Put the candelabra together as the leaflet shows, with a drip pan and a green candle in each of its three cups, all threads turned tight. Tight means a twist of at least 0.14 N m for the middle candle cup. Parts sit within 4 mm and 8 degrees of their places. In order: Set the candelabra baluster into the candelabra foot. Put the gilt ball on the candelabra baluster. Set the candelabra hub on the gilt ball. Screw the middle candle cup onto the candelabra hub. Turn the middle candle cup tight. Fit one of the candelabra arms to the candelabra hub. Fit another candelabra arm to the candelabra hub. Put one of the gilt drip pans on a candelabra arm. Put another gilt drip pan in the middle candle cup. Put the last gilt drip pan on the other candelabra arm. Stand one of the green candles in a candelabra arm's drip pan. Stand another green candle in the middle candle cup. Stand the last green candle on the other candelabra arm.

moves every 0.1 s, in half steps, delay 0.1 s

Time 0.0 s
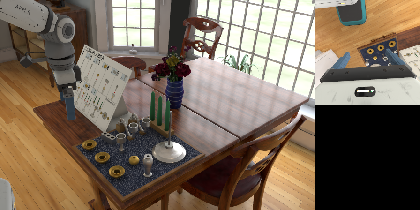C530 R440614443500600501459499591110e401515369

hold
B503500500
B511500500
B522500500
B532500500
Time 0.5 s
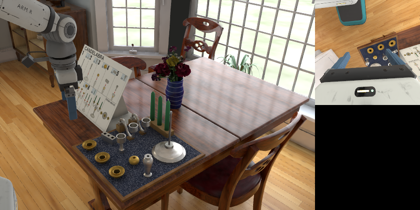C530 R442614444500600501459499591110e402515370

B541500500
B547500500
B549500499
B549500499
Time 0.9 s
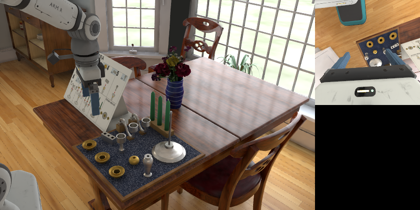C530 R458614451500600501459499591110e416515376

B546500499
B540500499
B531500499
B520500499
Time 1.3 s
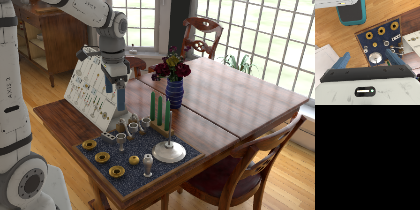C530 R474614458500600501459499591110e433515383

hold
hold
hold
hold
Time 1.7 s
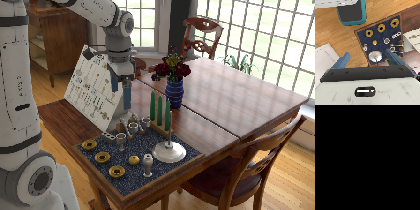C530 R477614459500600501459499591110e437515385

R523510504497498505500 B500500500
R544522507495494509500
R569546513491490518500
R577566511490486522460
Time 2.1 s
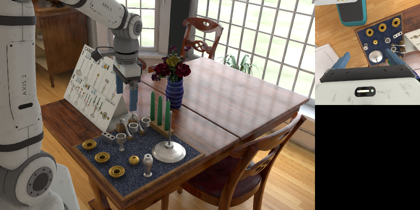C530 R482617460496600499457499590110e440515389

R564592507486484523460
R545610504486482523460
R527620502486484523460
R518622501485484521464
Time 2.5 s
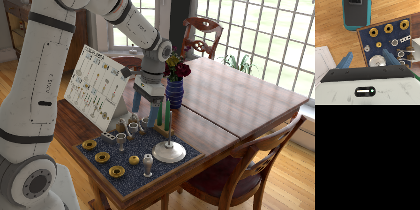C530 R494636462480597488447500585088e457523408

R514620498485486521500
R512614498487486518500
R508588499490490514500
R506560499493492509500
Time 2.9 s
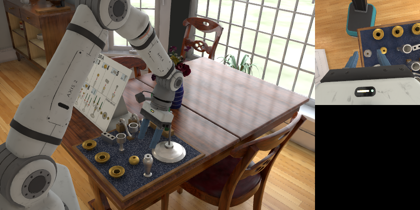C530 R497660462469592475439500579056e473537425

R502530498
R502516500500498502500
hold
R500500500500500500500
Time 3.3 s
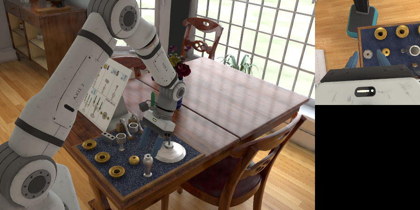C530 R498666462466590473437500577056e478543430

hold
hold
hold
R500530500
R502558500
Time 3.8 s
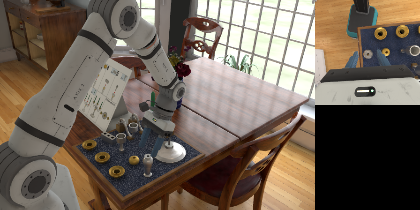C530 R498666462466590473437500577056e478544430

R502570500
R502558502500500500460
R500534500502500500460
R500514500502500500460
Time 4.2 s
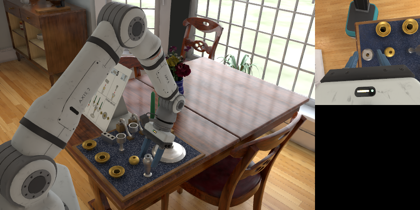C530 R498679462466590472437500577053e482550435

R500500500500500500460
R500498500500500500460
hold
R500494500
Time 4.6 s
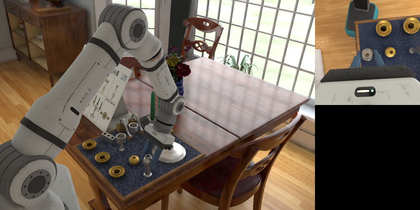C530 R498679462466590473437499577036e483552436

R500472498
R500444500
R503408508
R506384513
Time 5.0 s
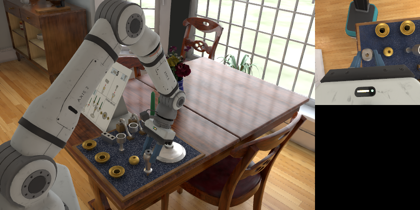C530 R498669462466590473437499577036e479546432

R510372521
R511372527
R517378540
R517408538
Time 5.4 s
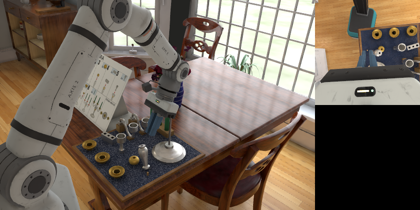C530 R500647466466590473437499577005e474538426

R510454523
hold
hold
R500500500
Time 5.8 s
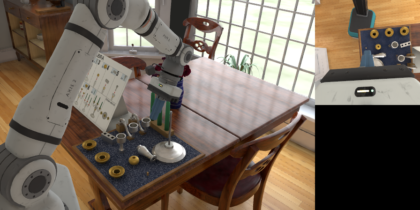C530 R502638470466590473437499577000e472536425

hold
R500500500500502500540
R493506515503514493540
R482516536506530487540
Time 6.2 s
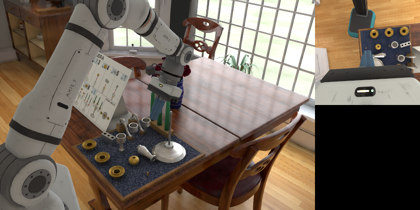C530 R502638470466590474437499578004e472536425

R469530558508552478540
R463544571509570472500
R465560571508580466500
R474574559504584463500
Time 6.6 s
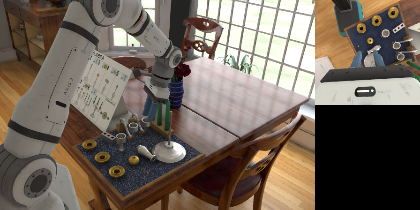C530 R496645482474596490471502596040e468535426

R485588541498586462500
R491598530493586461500
R495602521492584463500
R495600517492580463500
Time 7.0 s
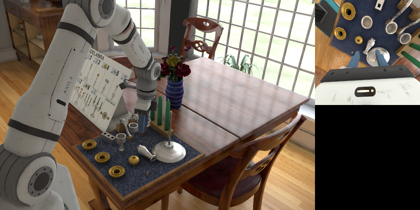C530 R493663490496600496530505595048e464538433

R498582511493564471500
R497558507494546479500
R500532502498528488500
R500516500499514494500
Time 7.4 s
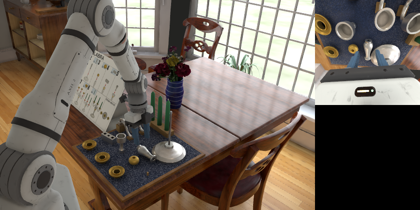C530 R492678492511599490566500575048e462547444

R500506500
R500502500500502498500
hold
hold
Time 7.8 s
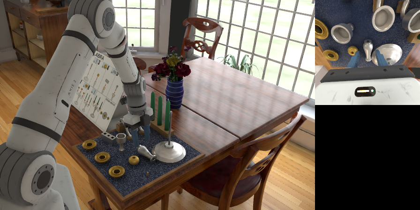C530 R492679492513599489569499572048e462549446

hold
R500528502500506500496
R503554504500512500500
R503566504
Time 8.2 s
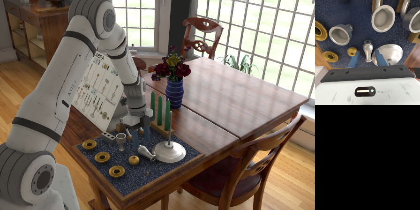C530 R492683492512599489571499570044e462550447

R502554502500504500460
R500532498500500500460
R500512500500500500464
hold
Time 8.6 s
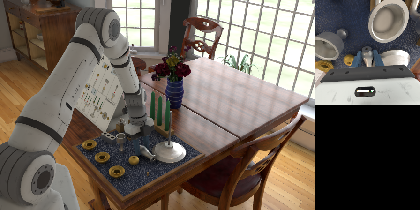C530 R493691493512599488573499568034e465557452

R500502500
R500480500
R498454498502500502500
R484422489514500512500
R466410479526502524500
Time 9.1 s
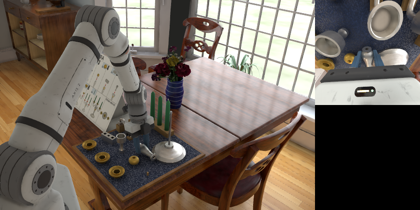C530 R492686493511599489573499568034e464551447

R456420471536502532500
R454440469539502538500
R456452469541502538500
R467460471541502540500
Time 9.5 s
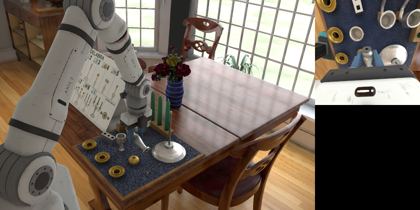C530 R484672487489598513574499567034e464537431

R481468473543502539500
R492474477546502541500
R510484476552502544500
R534494474562502552500
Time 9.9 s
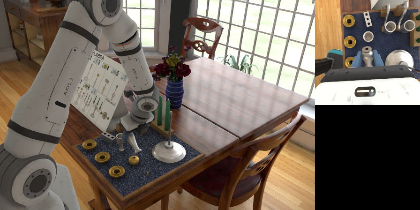C530 R480666483467587537575500566034e470535424

R564508473567504558500
R585518473569504557500
R579520476559504547500
R557516480543502535500
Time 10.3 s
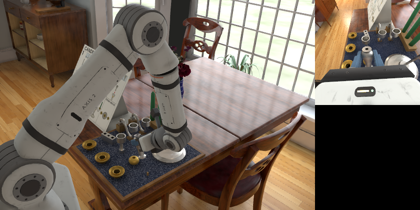C530 R491667477443547568576499564034e498552420

R534508486526502522500
R517504493512500512500
R508500497505500505500
R500500500502500502500
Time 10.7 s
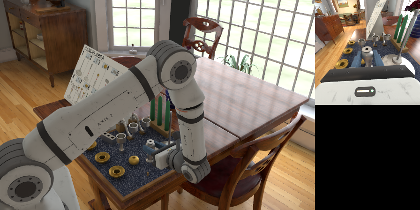C530 R500669474438520576577499564034e512569417

hold
R500500500
hold
hold
R498520502495500497500
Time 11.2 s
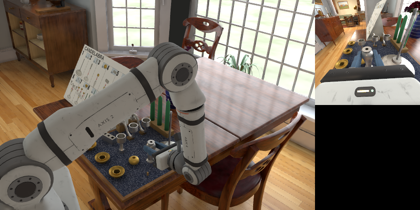C530 R500669474438520576577499563034e512569417

R497540505493500495500
R496544503495500495500
R498532500
hold
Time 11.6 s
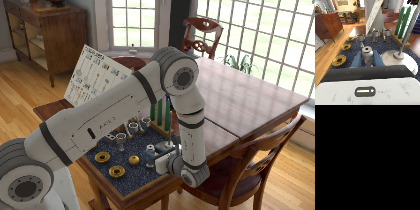C530 R500676475439524575577499563034e513573419

hold
R500502500
hold
hold
R498502500498500500520
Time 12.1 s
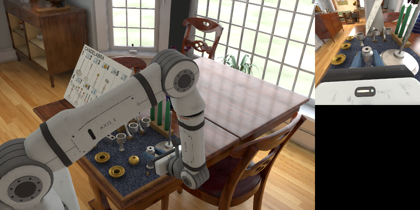C530 R500677475439523575577499563034e514574419

hold
hold
hold
R500500500
hold
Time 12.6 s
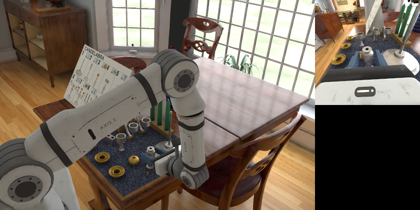C530 R500677475439524575577499563052e514574419

R509496490500498498500
R522490472
R526478463494484489500
R517468467483462472500
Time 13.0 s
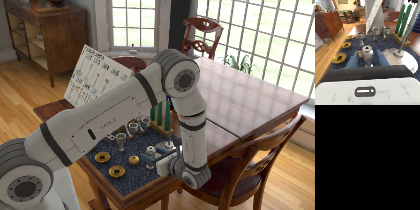C530 R501677473438524575577499564054e514573417

R505460479472442456503
R496460489469434450500
R493464495471432448500
R490472504474432446500
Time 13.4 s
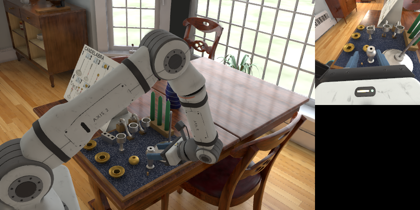C530 R503670468427551547551495586055e506560418

R490480512480432445500
R488490522486434444500
R490498524494444452500
R492502522498460464500
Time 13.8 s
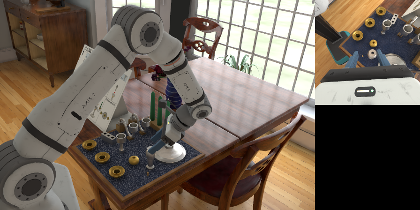C530 R501666470441580506506497600057e490549426

R496502513498476478500
R497502507498488488500
R498500502499494496500
hold
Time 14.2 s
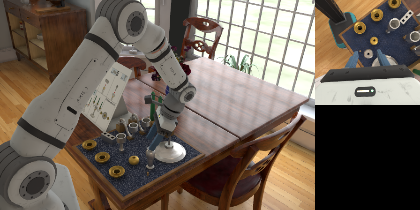C530 R500666473457590494485499599057e482546430

hold
hold
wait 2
R500528502
R500556502
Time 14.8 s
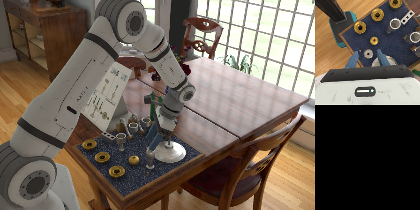C530 R500666473457590494484499599057e482546430

R498570502
R500558500
R500534498
R500512500
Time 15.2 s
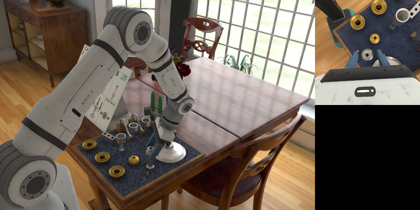C530 R500678473457590493484500599057e486553434

hold
R500498500502500498460
R500500500500500500460
R500500500500500500460
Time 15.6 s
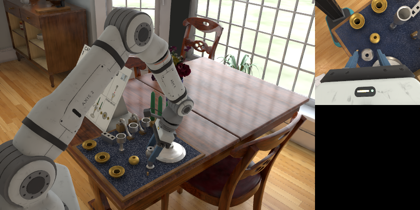C530 R500679473457590494484499599053e486553435

R500500500500500500460
R500498500500500500460
R500498498500500500500
R500496500
R500476500
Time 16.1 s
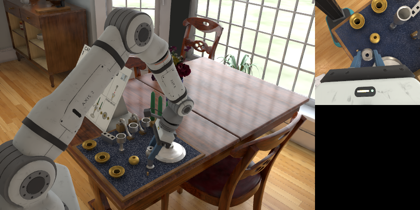C530 R500679473457590494484499599036e486553435

R500450500500498500500
R502418502500490500500
R503396504500482500500
R505382507500472500500
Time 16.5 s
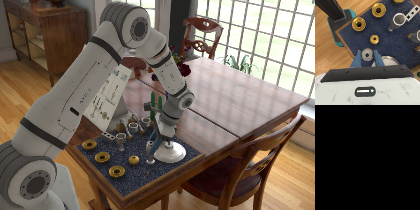C530 R500670473457590493481499598036e483549432

R508380509500466500500
R513380514500462500500
R518384523498462500500
R527398538498462500500
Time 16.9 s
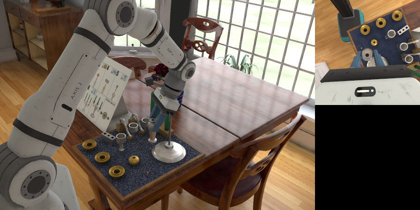C530 R502647475460590484461499592036e476540427

R533416551498466502500
R531444550500474502500
R523468539500482500500
R512486522500490500500
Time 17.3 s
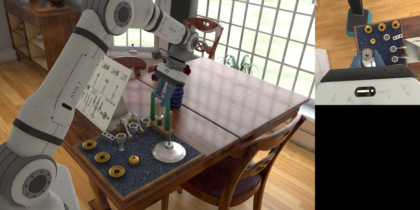C530 R508629485465590474439499579036e475543432

R506494513500494500500
hold
hold
R500498500
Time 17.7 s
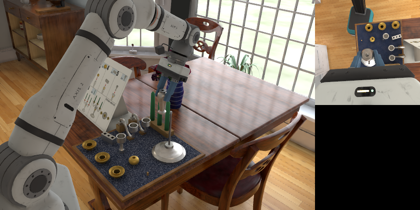C530 R509627487466590473436499577036e476544433

hold
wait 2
R512500510
R526500522
R538502530
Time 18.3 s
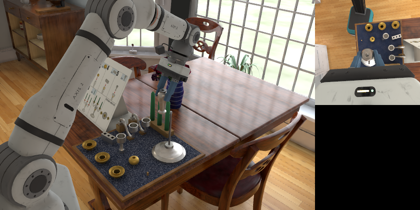C530 R510627488466590473436499577036e476545434

R538502530
R528504524
R519508515
R509512507
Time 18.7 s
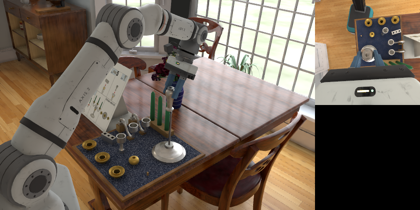C530 R517628493466590473436499577036e481553438

R502514502
R500516500
R498516500
R500510500
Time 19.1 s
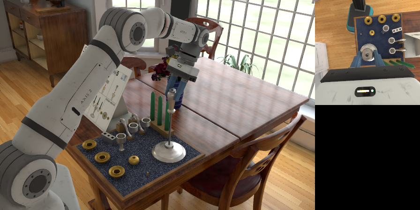C530 R518631494466590473436499577036e482555440

hold
hold
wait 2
R500526500
R500552500
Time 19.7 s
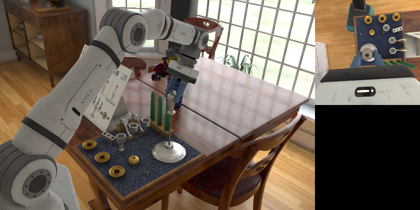C530 R518632494466590473436499577036e482555440

R500576498
R500580500
R498584498
R500584500
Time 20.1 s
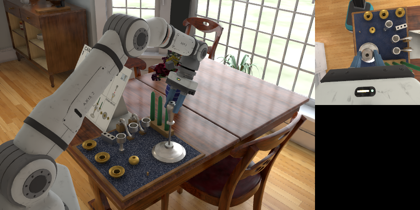C530 R518645494466590473436499577036e484560442

R500582500
R500580500
R500564500
R500546500
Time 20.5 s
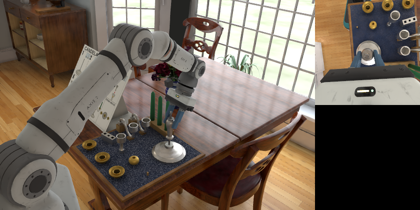C530 R518662494466590473436499577036e487567446

R500524500
hold
hold
R500500500500500500512
